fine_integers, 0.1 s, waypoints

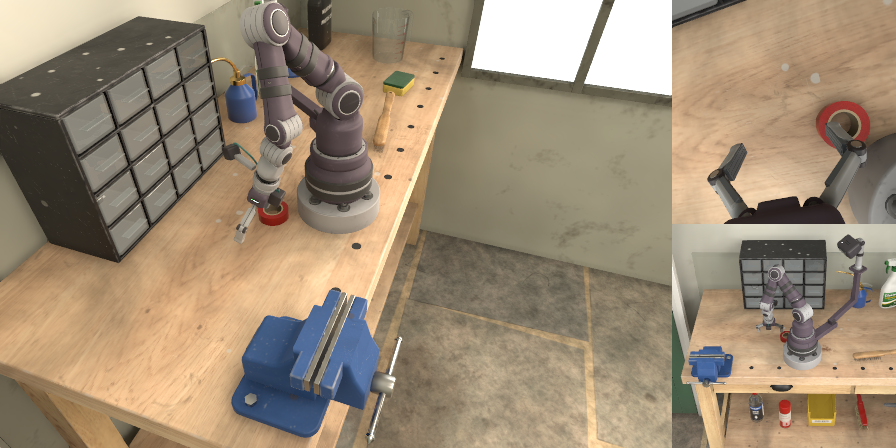R 190 17 40, 24 -26 -94, -72 -70 1, 92. Camera 342 690 628, -33 -68 -66, -90 43 1
18982,1685,3964,27241,-11455,4879,9197

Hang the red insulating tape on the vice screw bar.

17937,617,4362,28161,-11740,1539,9200
